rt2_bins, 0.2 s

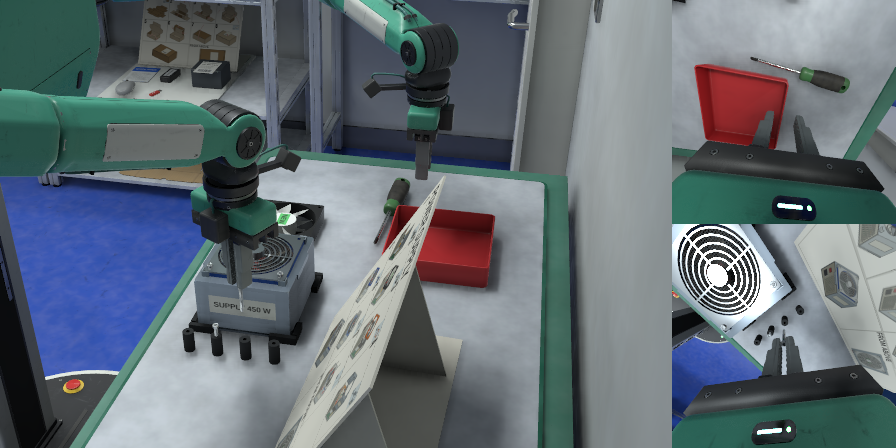R 522 -255 147, 1 1 -100, 90 -44 1, 7. L 714 148 129, 0 0 -100, -1 100 0, 30. Base. Camera 859 -1146 795, -19 84 -52, 98 22 0

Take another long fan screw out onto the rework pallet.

0 129 126 105 128 128 123 254 128 128 128 128 128 128 185 128 128 128
